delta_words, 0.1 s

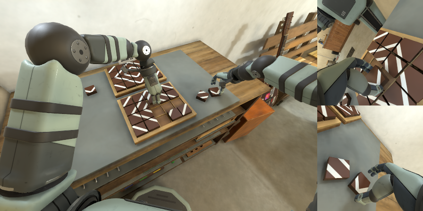R 297 469 482, 0 100 0, -18 0 98, 65, tips 13 0 105, 20 78 105, 5 78 105, -8 34 55. L -27 441 395, 0 98 21, -46 -19 87, 45, tips 13 -9 105, 20 -67 106, 5 -67 105, -9 -36 48. Base. Camera 522, 0 79 62, 100 0 0

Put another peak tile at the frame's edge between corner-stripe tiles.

R left 1 close 1t500500500i500500500m500500500r500500500 L left 2 down 1 away 1 close 15t501483498i500509499m500509498r500501501 B500500500
